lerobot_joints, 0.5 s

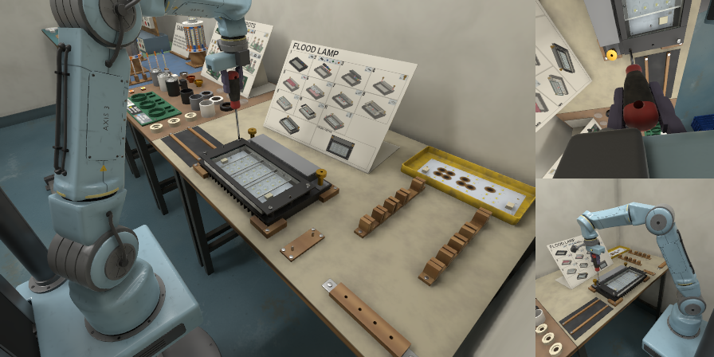R joints -29 20 -10 81 -25 94 80, 522 190 218, 0 -1 -100, -100 -2 0, 31. Torso joints 336. Base. Camera 99 -479 499, 48 63 -61, 78 -63 -3
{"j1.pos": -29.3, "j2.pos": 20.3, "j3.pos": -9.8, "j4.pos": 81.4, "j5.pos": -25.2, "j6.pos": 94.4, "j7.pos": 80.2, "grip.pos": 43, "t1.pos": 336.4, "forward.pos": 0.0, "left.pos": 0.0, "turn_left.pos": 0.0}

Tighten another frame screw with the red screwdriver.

{"j1.pos": -31.2, "j2.pos": 20.2, "j3.pos": -13.1, "j4.pos": 81.8, "j5.pos": -24.0, "j6.pos": 94.2, "j7.pos": 94.9, "grip.pos": 35, "t1.pos": 336.3, "forward.pos": 0.0, "left.pos": -0.1, "turn_left.pos": 0.0}
